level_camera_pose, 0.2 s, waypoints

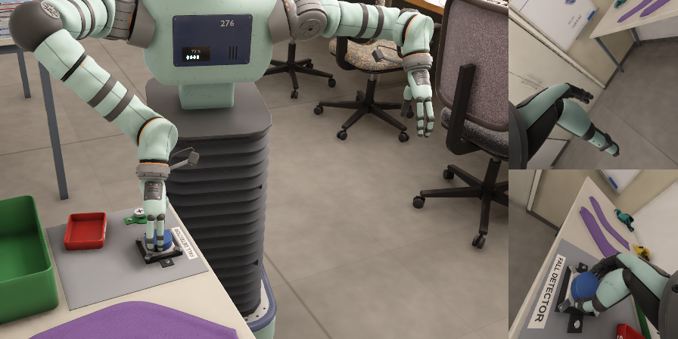R -163 688 896, 0 100 1, 2 1 -100, 47, tips 13 8 105, 19 68 105, 3 68 105. L 372 538 1142, 0 100 0, -21 0 98, 81, tips 13 10 103, 18 -89 104, 3 -89 105. Base. Camera 718, 2 51 86, 100 -4 0
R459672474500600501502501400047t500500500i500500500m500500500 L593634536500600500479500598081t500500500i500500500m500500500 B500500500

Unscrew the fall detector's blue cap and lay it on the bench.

R459672475500600500581500442032t501525496i499485498m500491498
